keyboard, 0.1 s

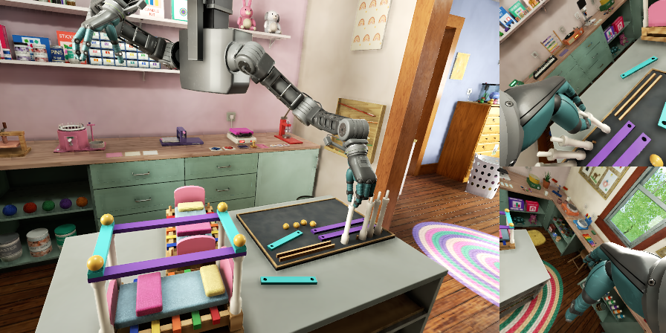R -448 -10 867, 0 100 0, -56 0 -83, 96, tips 15 -12 123, 21 106 124, 4 106 125, -13 107 122. L 338 348 723, 0 100 0, -16 -1 99, 9, tips 15 -30 124, 15 -64 126, 6 -44 74, -10 -40 66. Base. Camera 507, 2 34 94, 100 -6 0

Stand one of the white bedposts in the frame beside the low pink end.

L> x1 thumb 0 -2 0 index 1 1 0
